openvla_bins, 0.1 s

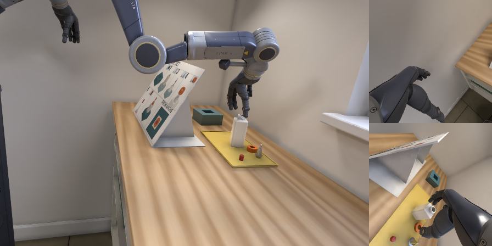R 179 -44 848, 8 93 36, -27 -32 91, 70, tips 15 5 125, 24 89 125, 6 90 125, -10 40 66, -21 39 60. L -466 -340 1062, -11 95 30, -1 30 -95, 96, tips 15 12 123, 21 -106 124, 4 -106 125, -13 -107 122, -28 -104 102. Base. Camera 1184, 12 -95 -30

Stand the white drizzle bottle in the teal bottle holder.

130 127 131 127 133 130 185 128 128 128 128 128 128 128 128 128 128 128 128 128 128 128 128 128 128 128 128 128 255 128 128 128 128 128 128 128 128 128 128 128 128 128 128 128 128 128 128
